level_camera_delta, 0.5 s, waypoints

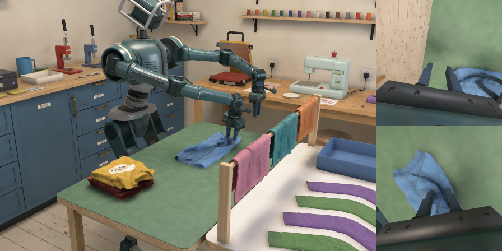R 221 702 1832, -6 97 25, 69 22 -69, 34. L 366 626 1968, 1 100 -1, -53 0 -85, 33. Base. Camera 1534, 0 33 94, 100 0 0

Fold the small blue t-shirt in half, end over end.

R510500494489506492500 L498500498 B500500500
